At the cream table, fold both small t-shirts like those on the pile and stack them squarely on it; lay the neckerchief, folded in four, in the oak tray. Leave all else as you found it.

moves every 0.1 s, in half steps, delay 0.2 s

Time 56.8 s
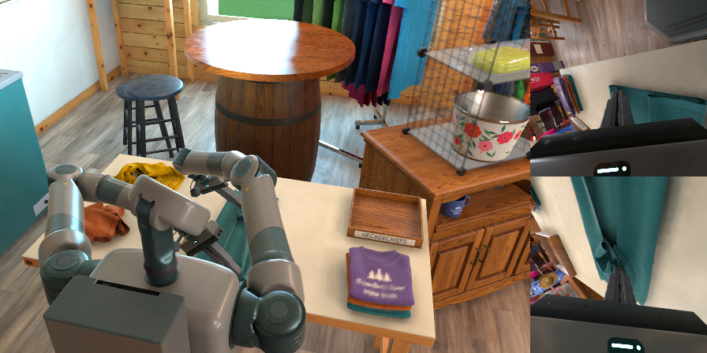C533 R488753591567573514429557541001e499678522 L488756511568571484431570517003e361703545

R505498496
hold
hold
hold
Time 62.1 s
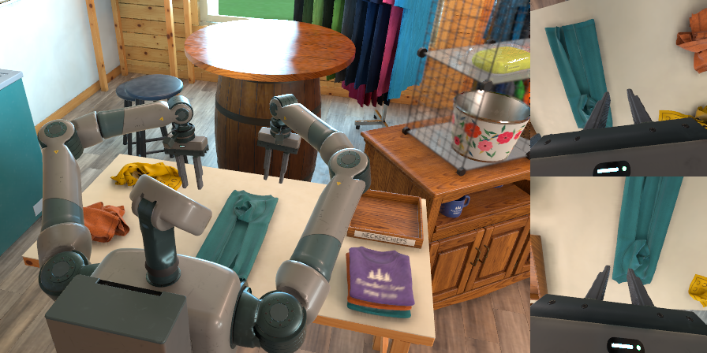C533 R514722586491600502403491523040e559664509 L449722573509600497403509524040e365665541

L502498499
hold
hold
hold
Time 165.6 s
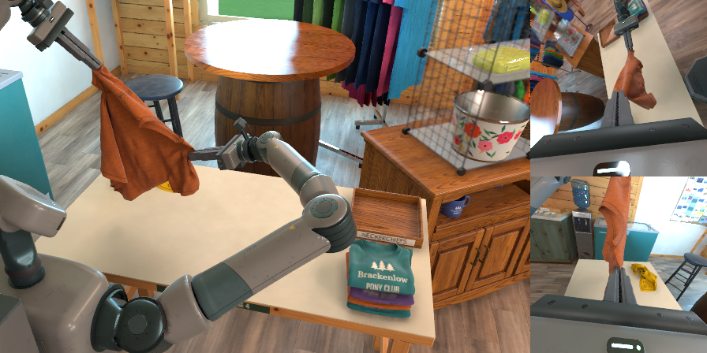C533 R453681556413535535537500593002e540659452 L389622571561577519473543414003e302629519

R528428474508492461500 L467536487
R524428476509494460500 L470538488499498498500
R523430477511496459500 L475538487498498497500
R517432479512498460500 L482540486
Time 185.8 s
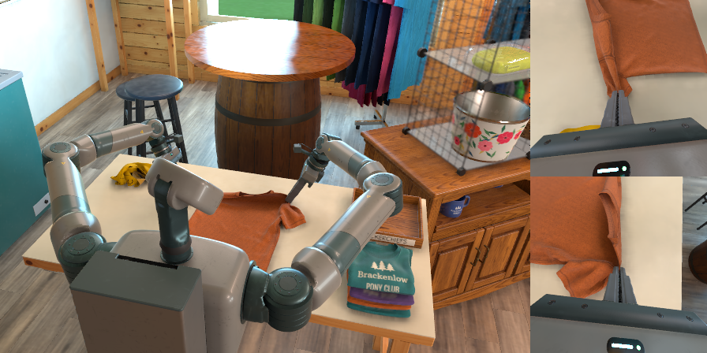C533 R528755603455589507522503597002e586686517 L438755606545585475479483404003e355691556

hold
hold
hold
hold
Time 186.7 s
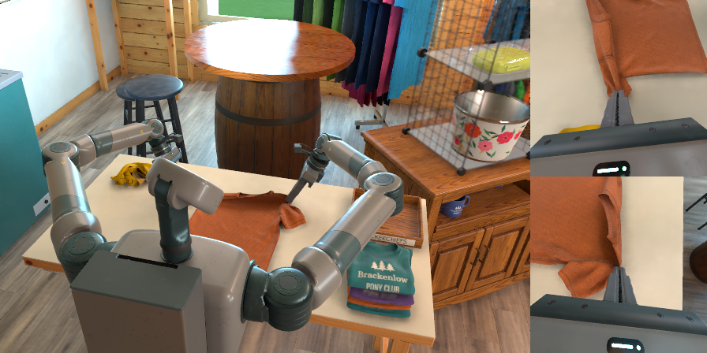C533 R528755602455589506522505597002e586686517 L438755606545585473479481404003e355691556

R499500518476502506500 L489496534469502509500
R499502518476500506500 L487498533471502508500
R501502517478500504500 L488500530475500510500
R498502514481500502500 L488502524478500507500
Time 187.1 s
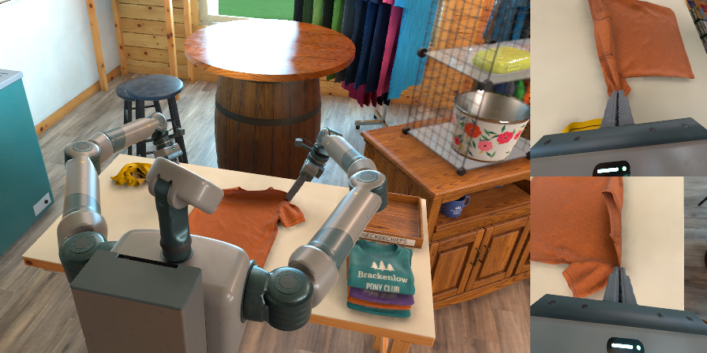C533 R528755606452588495522518596002e577689524 L436755612542580458479464409003e368693562

R501502507488500501500 L493500513485500507500
hold
R502498496497500500500
hold
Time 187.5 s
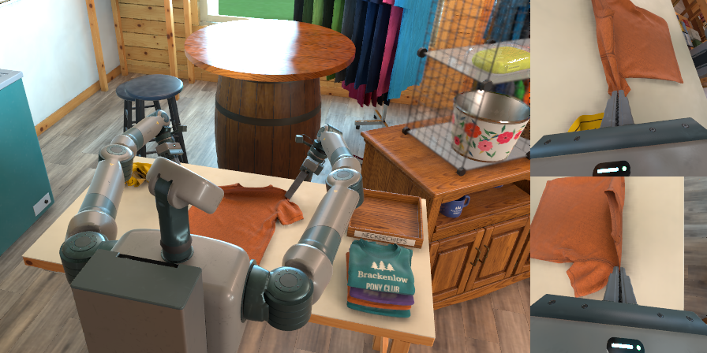C533 R528755609450585485521529593002e563693532 L434755617540575448481452415002e391698567

hold
hold
R502500496502500499500
hold
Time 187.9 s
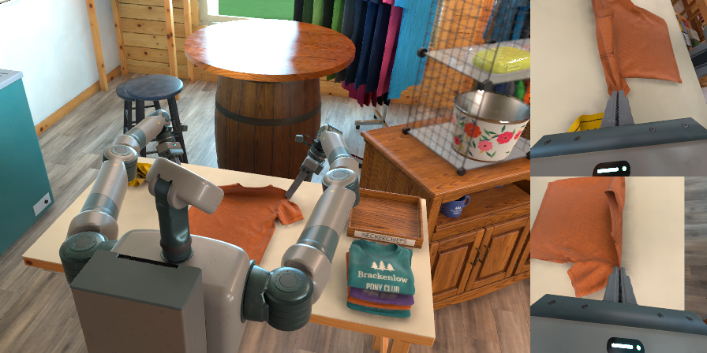C533 R528755609450585484521530593002e560694533 L434755617540576448481451415002e394699568

R501498494
R496498495500500500509
R495496496
R495494496500500500513
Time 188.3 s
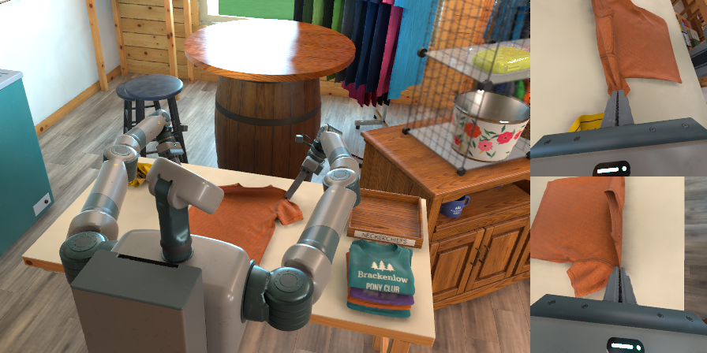C533 R528755609450585485521529593002e561694533 L434755617540576448481451415002e394699568

R496492498
R500492500
R506488505506498498500
R513484507512496496504
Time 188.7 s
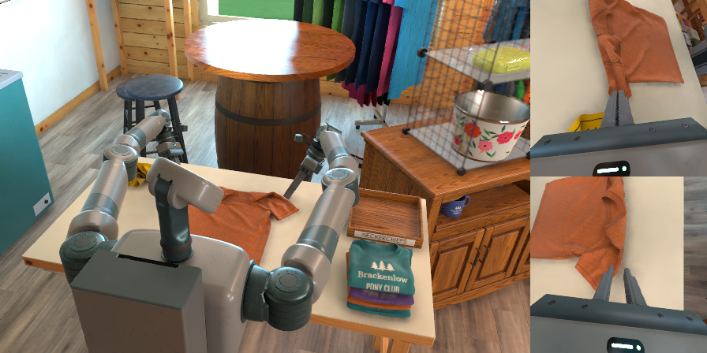C533 R527755609450585485521529593024e560694534 L434755617539576448481451415002e394699568

R522472508522492493500
R529464508531490491505
R525458506534484489500
R516458501533480487507
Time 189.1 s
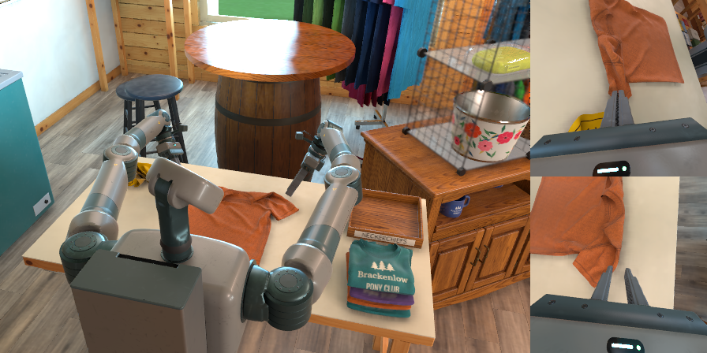C533 R530752611453588490519521596033e562691533 L434755617539576448481451415002e394699568

R499462496529474485500
R486464488525470483506
R472466481521466481500
R464464477520464480507
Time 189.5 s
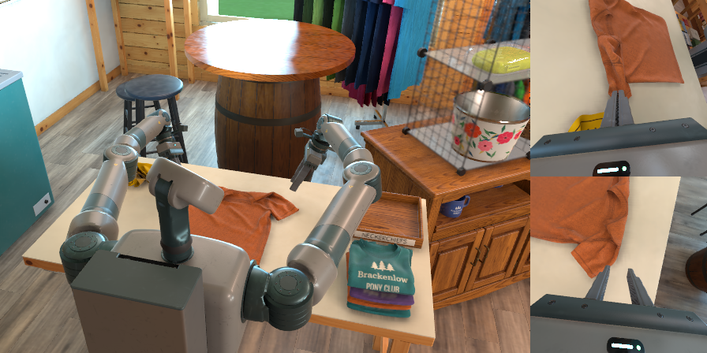C533 R532745612461592502507501600046e573683526 L434755617539576448481451415002e394699568

R456468473518464481500e494458492
R451470470518464481506
R447472468518464481500
R443474466518464481507
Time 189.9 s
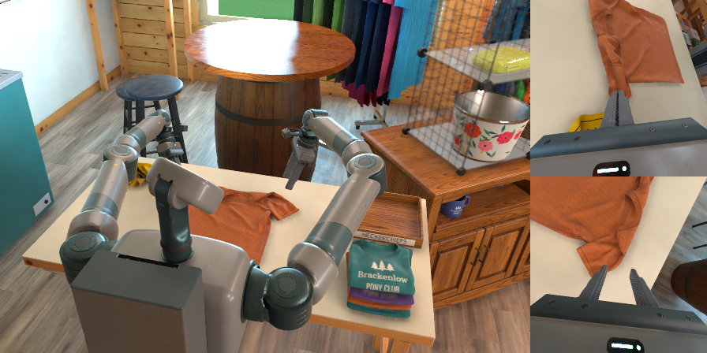C533 R525740608471596506485489598059e574676523 L434755617539576448481451415002e394699568

R444478467518464481500
R443482469519464482504
R447488470517464482500
R449492474517464482500
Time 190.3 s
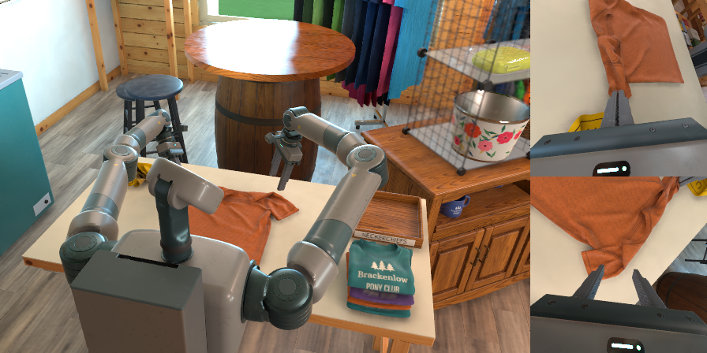C533 R516736603481597512462481591070e574668522 L434755617539576448481451415002e394699568

R453498476511462481500
R454500477508462481504
R456502479505460481500
R457504480505460481500
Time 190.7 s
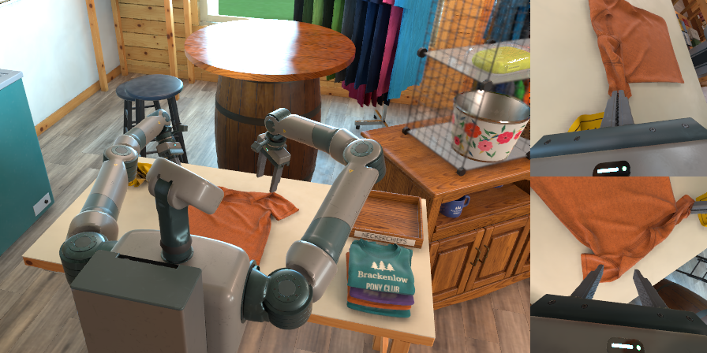C533 R507735599489598518441479578074e571664522 L434755617539576448481451415002e394699568

R454510480505460481500
R455512482507460482503e459490516
R455516482507460482500e459492516
R457516483507460482500
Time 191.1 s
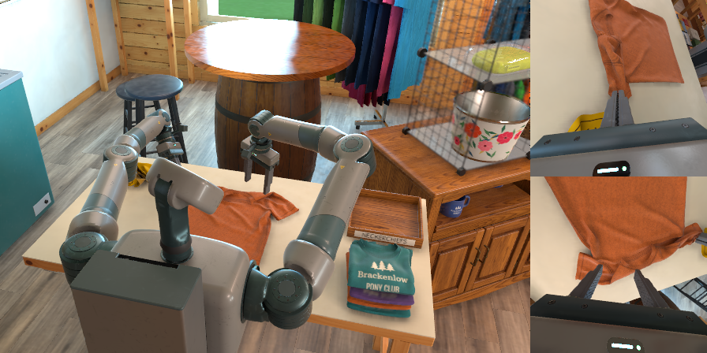C533 R499736595496598519422485560077e565662524 L434755617539576448481451415002e394699568

R455520482505460481500
R457524483505460481500
R459524483507464482500
R467520487505472486503
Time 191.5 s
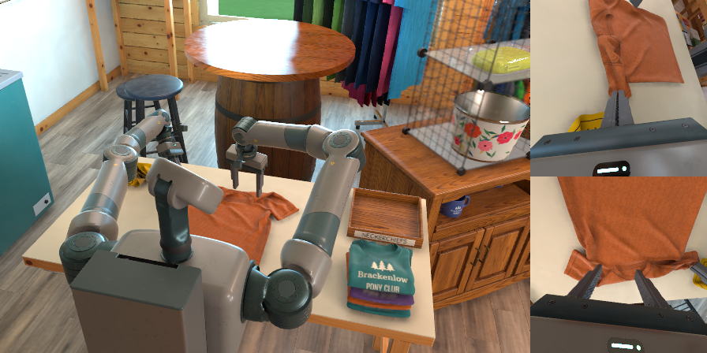C533 R491740593502597522408493538077e558660527 L434755617539576448481451415002e394699568

R480512490504482492500
R491506495
hold
hold
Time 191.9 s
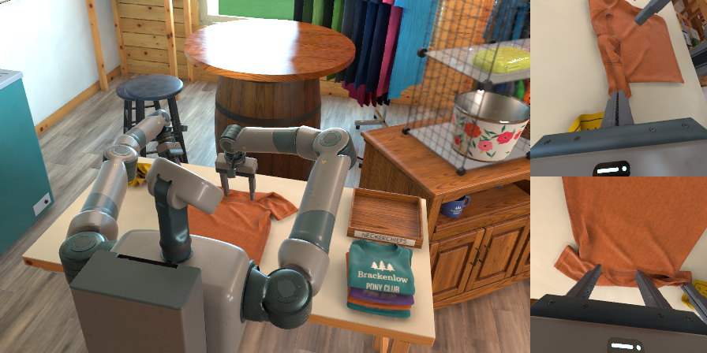C533 R485743591506597526403500523080e552660529 L434755617539576448481451415002e394699568

R502498499500500500500
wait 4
R503498498
hold
hold
hold
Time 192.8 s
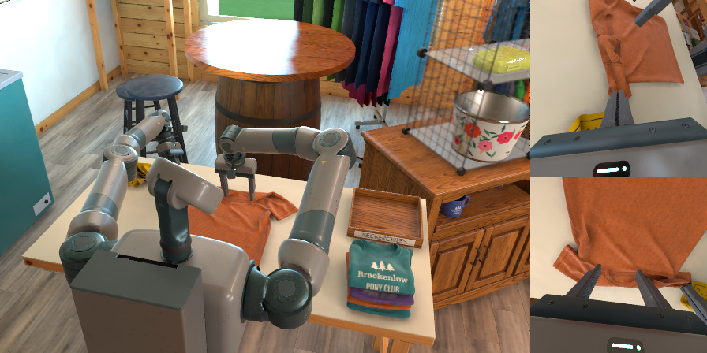C533 R485743591506596526403500522080e552660529 L434755617539576448481451415002e394699568

R490508500502500499509
R478520504504500499529
R462534507509500498500
R455542510510500497516
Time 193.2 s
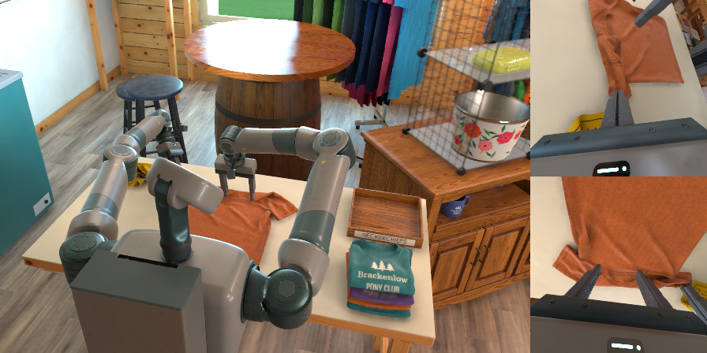C533 R485744591506596526403500522098e552661529 L434755617539576448481451415002e394699568

R459542506510500497500
R472538509510500497500
R487530515510500500500
R500526526509500498500
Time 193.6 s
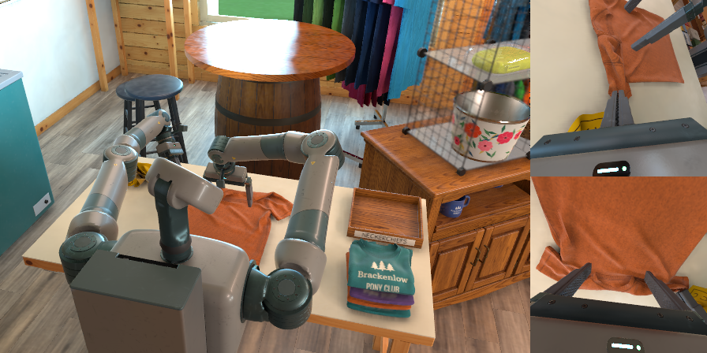C533 R477752593508595531403501523125e545664532 L434755617539576448481451415002e394699568

R507518535507500499500
R509508541
R510502543
R511498544
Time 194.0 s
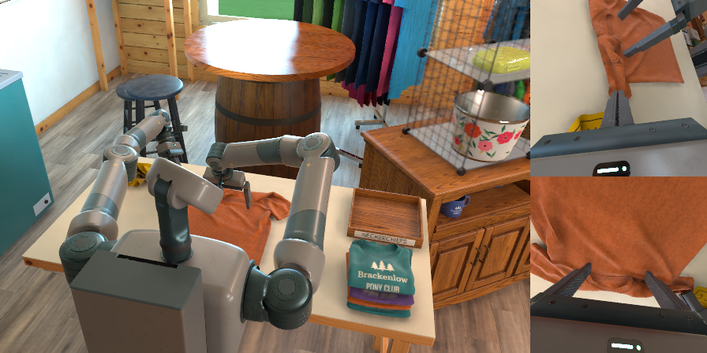C533 R477756598509593536403500523125e542667534 L434755617539576448481451415002e394699568

R513498546
R514494547
R513490546
R513488546500500500500
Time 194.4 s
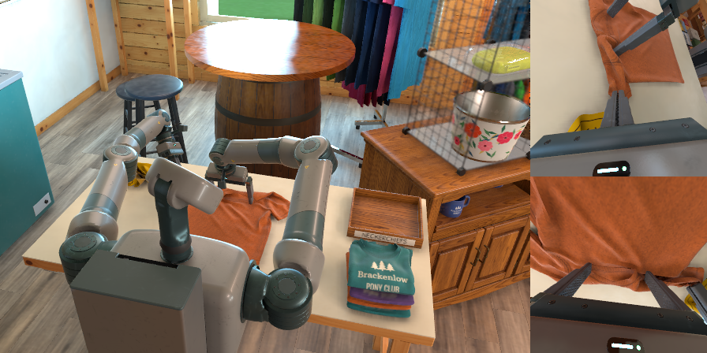C533 R479756606509593536403500523125e541670535 L434755617539576448481452415002e394699568

R511486544
R511486544498500501500
R511488544
R511494544
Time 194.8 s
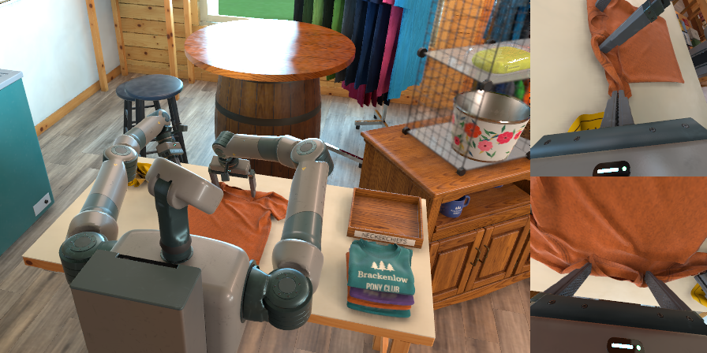C533 R481755615509593535403500523125e539673537 L434755617539576448481452415002e394699568

R511500544500500500500
R513502546498500501500
R513502546
R513502546
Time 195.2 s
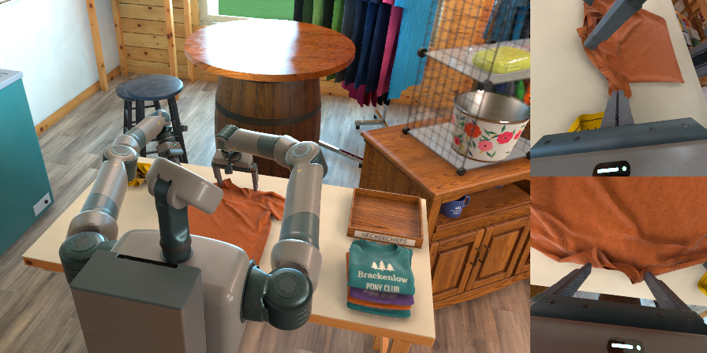C533 R482754623508594534403500523125e535676538 L434755617539576448481452415002e394699568

R515504552500500500500
R514502557
R516502556
R512500549
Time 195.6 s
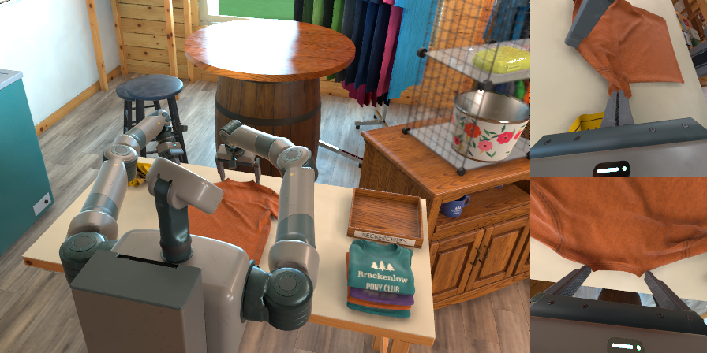C533 R485755632507594533403500522125e529681540 L434755617539576448481452415002e394699568

R511484534
R509462521
R510434510502500499500
R510418500499500498480
